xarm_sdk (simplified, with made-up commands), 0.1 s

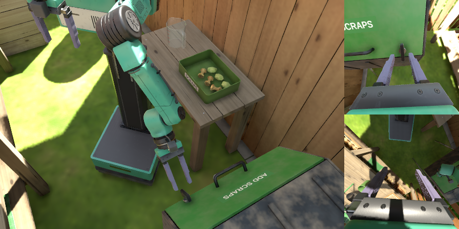R 328 40 1262, 0 0 -100, 0 100 0, 80. L 495 442 904, 50 50 -71, 71 -71 0, 40. Camera 849 510 1756, -58 -16 -80, -27 96 0
right.set_servo_cartesian([328.0, 39.8, 1262.0, 180.0, -0.1, -180.0])
right.set_gripper_position(850)
left.set_servo_cartesian([495.3, 442.3, 904.5, 179.8, -45.0, 45.2])
left.set_gripper_position(425)

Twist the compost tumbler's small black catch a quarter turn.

right.set_servo_cartesian([328.1, 40.1, 1261.9, 180.0, 0.0, -180.0])
left.set_servo_cartesian([498.9, 444.8, 899.3, 179.8, -44.9, 45.3])
